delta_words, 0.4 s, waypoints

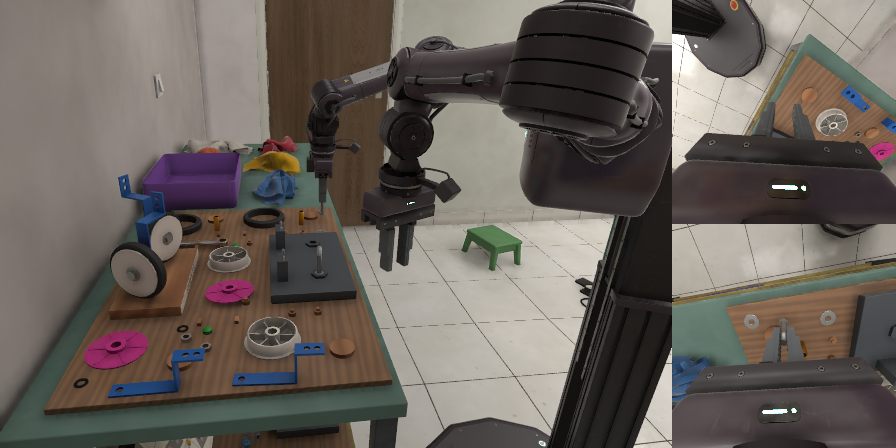R -28 448 1217, 0 100 0, 7 0 -100, 8. L 102 347 655, 0 100 0, -83 0 -56, 24. Base. Camera 531, 1 40 92, 100 -2 0

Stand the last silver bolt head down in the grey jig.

R left 21 up 33 near 149 ccw 13 close 3 L near 1
